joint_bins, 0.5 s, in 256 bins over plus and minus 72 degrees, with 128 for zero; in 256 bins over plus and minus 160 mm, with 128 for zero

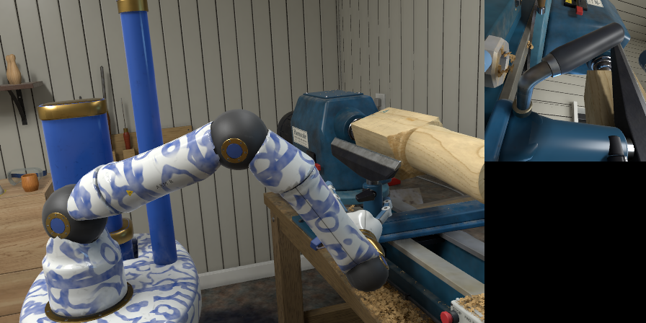R joints -62 62 13 88 87 84 -133, -7 579 982, -92 38 9, 19 23 95, 140, tips 0 -82 147, 71 41 147, -61 35 150. Torso joints 527. Camera 918 128 1348, -95 21 -23, 23 97 -8

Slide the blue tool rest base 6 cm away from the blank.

128 128 128 129 128 128 127 211 128 128 128 128 128 128 139 122 128 128
